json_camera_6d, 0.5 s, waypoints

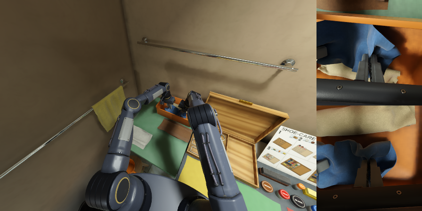R 198 55 881, -16 50 85, 85 50 -14, 4. L 105 18 919, 29 68 67, -82 -19 54, 3. Base. Head 15 45. Camera 735, 0 -70 -71
{"right": {"position": [0.198, 0.055, 0.881], "rotation": [0.497, -0.706, 0.504, 0.854, 0.502, -0.138], "gripper": 0.004}, "left": {"position": [0.105, 0.018, 0.919], "rotation": [-0.497, 0.705, -0.505, -0.818, -0.187, 0.544], "gripper": 0.003}, "base": [0.000, 0.000, 0.000], "head": [0.260, 0.787]}

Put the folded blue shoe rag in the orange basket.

{"right": {"position": [0.204, 0.080, 0.899], "rotation": [0.493, -0.711, 0.501, 0.868, 0.443, -0.226], "gripper": 0.004}, "left": {"position": [0.098, 0.038, 0.943], "rotation": [-0.495, 0.708, -0.503, -0.845, -0.258, 0.468], "gripper": 0.004}, "base": [0.000, 0.000, 0.000], "head": [0.263, 0.786]}
